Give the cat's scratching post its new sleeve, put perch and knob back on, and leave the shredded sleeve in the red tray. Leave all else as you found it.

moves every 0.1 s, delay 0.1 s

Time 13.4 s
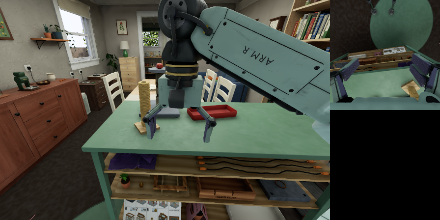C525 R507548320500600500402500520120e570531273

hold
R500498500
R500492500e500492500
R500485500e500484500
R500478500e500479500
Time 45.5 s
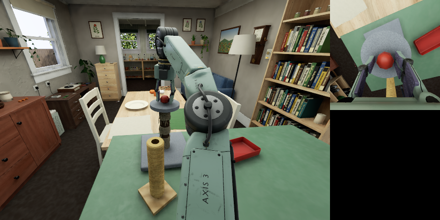C525 R499550398497600506594505467051e522533319

R500500500498554503500e501501501
R500500500498553503500
R501500500498553503500
R500500500499553503500
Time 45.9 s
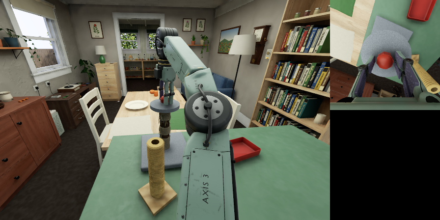C525 R499551398497600506542506409051e522534319

R499500500499554503500e501502500
R500500500498554504500
R500500500498554504500
R500500500498551503481
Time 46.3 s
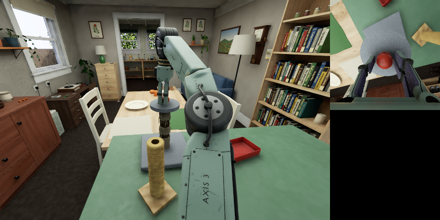C525 R499551398496600506464504407051e522534319

R500500500499533502500
R500500500500510501500
R501500500501482499500
R500499499501459497500
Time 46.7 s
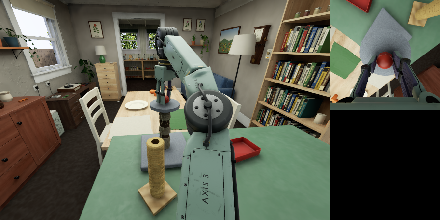C525 R499551398496600506434502425041e522533318

R500499499502447496500
R500499499502445496500
R500499499502445497500
R500499499503445497500
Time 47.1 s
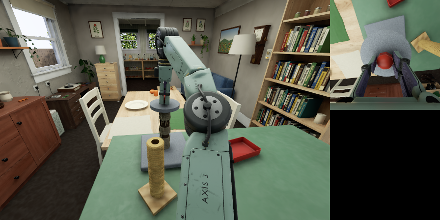C525 R499551398497600505504505400040e522534319

R499499499503446497500
R499498499503445497500
R499498499503446497500
R500498499503446497500
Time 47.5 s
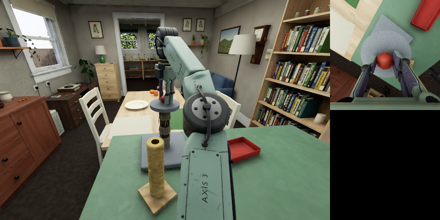C525 R499550398497600506581506441040e521535319

R500498499502447497500
R500498499502445497500
R500498499502446497500
R500498499502446497500
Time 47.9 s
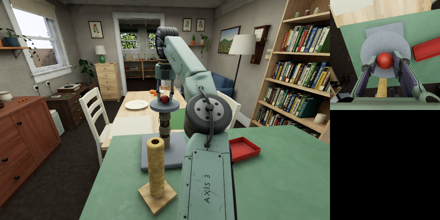C525 R499550398496600506600503507040e522535320

R500498499502447496500e498497498
R500498499503446496500
R500497499503446496500
R500497500503447495500
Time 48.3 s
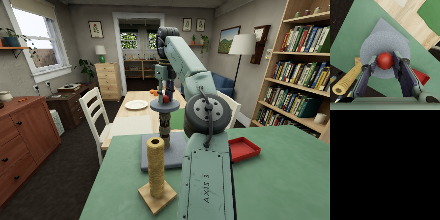C525 R499550398495600505565499576039e522535320

R500497500504446495500
R500497500505445496500e505496497
R500496500505446496500
R500496500505447497500
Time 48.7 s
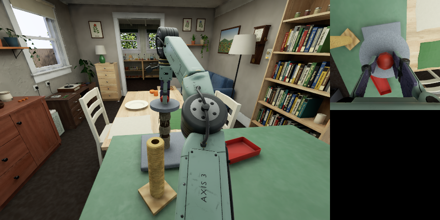C525 R499551398496600504490496599040e520535320

R500496500504446497500
R500496500504445498500e505496497
R500496500504447498500e504495496
R500496500503445498500e502497497
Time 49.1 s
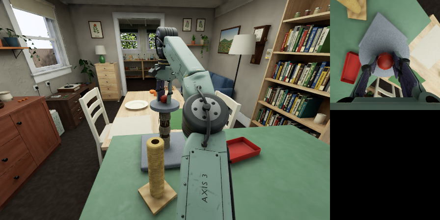C525 R499551398497600505422495563040e521535320

R500496500503446497500e501498499
R500498500502450497500e500499500
R500501500501469498500
R500501500500489499500
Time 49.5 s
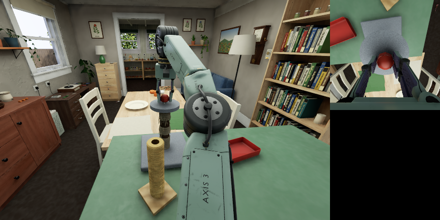C525 R499550398497600506400497494040e521534319

R500500500
hold
R500499500501500501500
R499494498505501504500
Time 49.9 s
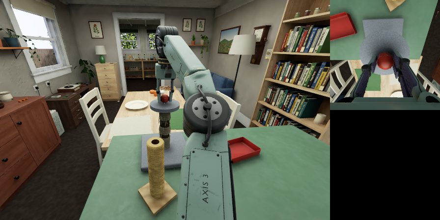C525 R499550398497600506401498489040e521534320

R496488492509502507500
R482488476508506507500
R468493460504510505500
R461499453502513504500e527497482
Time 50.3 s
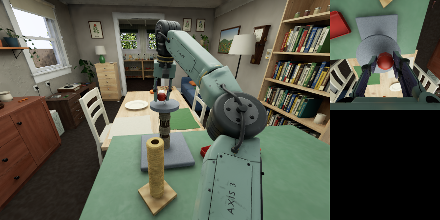C525 R494546391490598517401491495040e534532313

R460504454500515504500e519503490
R462517460498520505500e513512502
R463531467496525505500e508522513
R472547478494532504500e506523514
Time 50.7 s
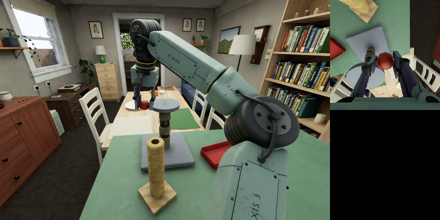C525 R477550373489597521403485520040e543533309

R483556488493539504500e505516508
R495558495493544503500e506518508
R504557499494547503500e507522509
R510557501494550502500e508519506
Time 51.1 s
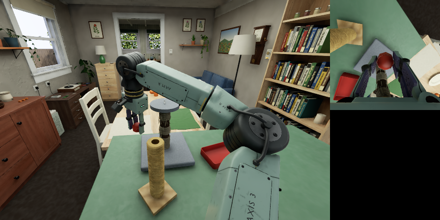C525 R471573368496599516432485572040e546541313

R514554502494550502500
R516551503494550501500
R516550503495548501500
R515548503496544501500
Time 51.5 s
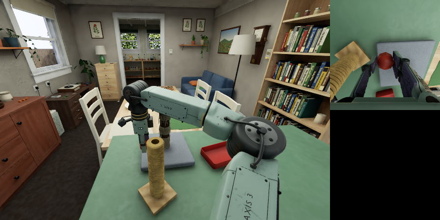C525 R477596369503600508498492600040e549547314

R512542502497537501500
R507531501498522501500
R503522500499509500500
R500513500
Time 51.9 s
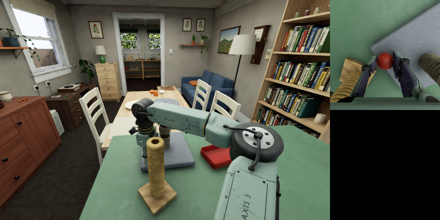C525 R481613370504600502541497591040e551552315

R499507500
R500503500
hold
hold
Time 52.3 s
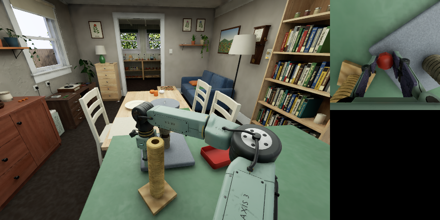C525 R481616370505600502541497591040e552554316

hold
R500500500500500500520
hold
hold
hold
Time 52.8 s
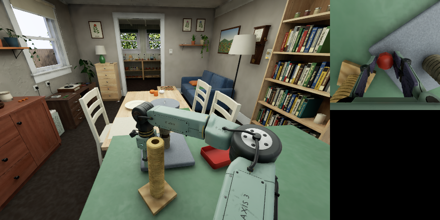C525 R481616370505600502541497591052e552554316

hold
hold
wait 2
R500485500
R502469499500501501497
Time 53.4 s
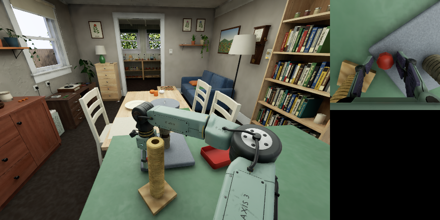C525 R481616370505600502541497591060e552554316

R510457494502505505500e515498488
R521452489503509509495e530502477
R531451485504513513500e539499464
R534454484504516516500
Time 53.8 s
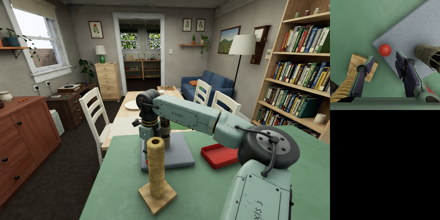C525 R486599367498600504548497588055e558552310

R533459489502519522500
R531465497498521526497
R526472505495520528500
R522476509493519529500
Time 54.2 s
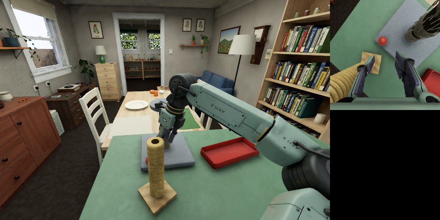C525 R499581363470595511568512572052e574555293

R518480512492518529500
R517482514492518529500
R516484515492517529500
R515485516492516529500
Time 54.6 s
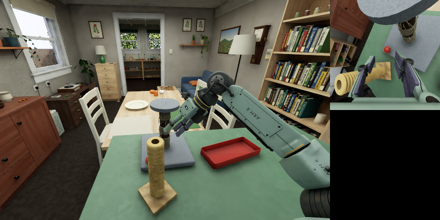C525 R508572368437576515572550549052e582567286

R514486517491516529500
R514487517491516530500
R514487517492515529500
R514487518491516530500
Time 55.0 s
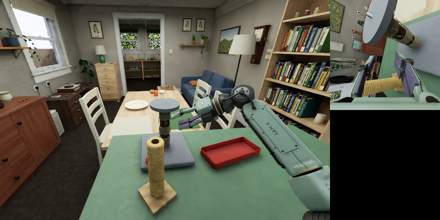C525 R514565375415546525551582525052e585582283

R513488518491515529500
R512490518492515528500
R510492515493512523500
R508494510495508516500
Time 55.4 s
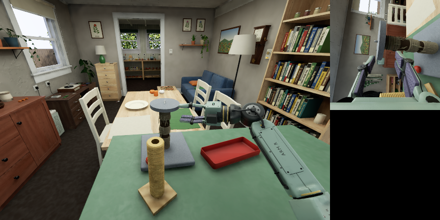C525 R520560383410511542515599505052e586597278

R504496505498505508500
R501499502
R500500500500500500500
hold
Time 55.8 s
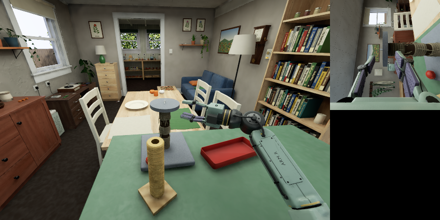C525 R522559385413500549500600500052e586601276

R500500500500500500500
R498500501500500500496
R491500505
R483500509500500500489
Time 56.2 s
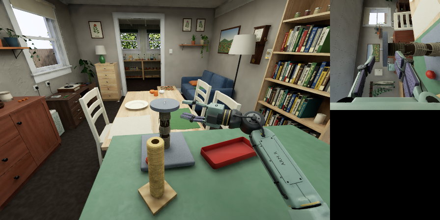C525 R522559386413500549500600500052e586601277

R480500511
R481500510500500500494
R485500508
R490500506500500500497
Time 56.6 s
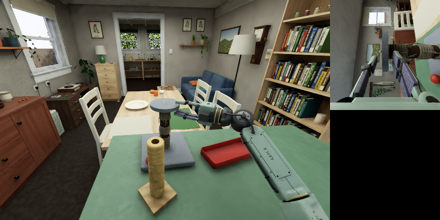C525 R514558390413500548500600500037e584600281

R494500504
R496500502
R498500501
hold
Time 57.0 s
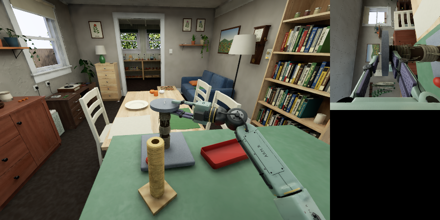C525 R511559392412500548500600500034e583599283

R500500500500500500466
hold
hold
hold
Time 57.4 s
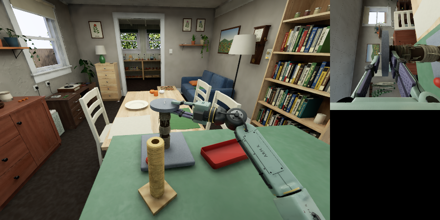C525 R511559392412500548500600500024e583599283

hold
hold
hold
hold
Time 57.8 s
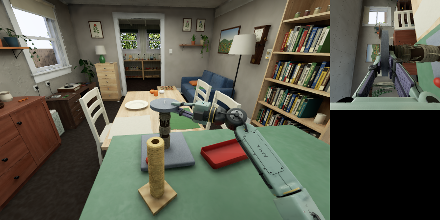C525 R511559392412500548500600500016e583599283

hold
hold
R500486500
R501473497500501500500
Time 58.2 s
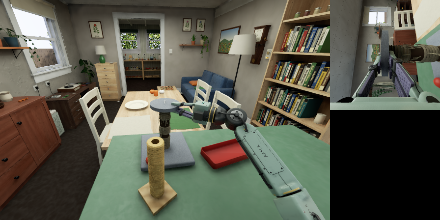C525 R511559392412500548500600500016e583599283

R504468483500507499500
R510473468499513499500
R521478452498517499500
R529492449497520498500
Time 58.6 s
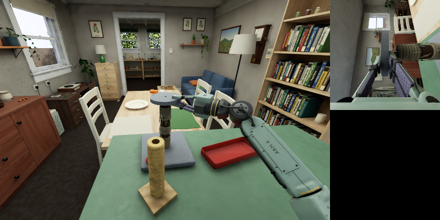C525 R512547385418502557502600499016e588589274

R538508462497521497500
R547521477498519497500
R545535487498516498500
R534547492498513499500
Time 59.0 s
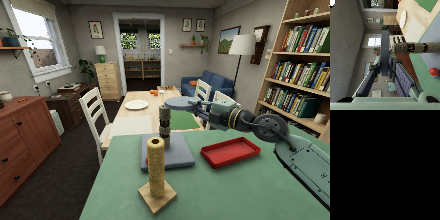C525 R531551368442508581505600493016e592578235

R516555494499509499500
R503559494499506499500
R492561493
R486561493
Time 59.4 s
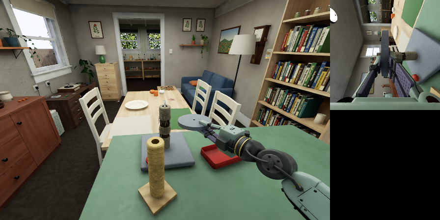C525 R537575365452510587504600491016e590583225

R483560494
R483559494
R485554494
R487548495
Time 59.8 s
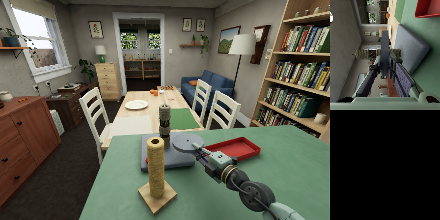C525 R531597363452510587504600491016e590591224

R492535497
R497522499
R500512500
R501507500e497512498
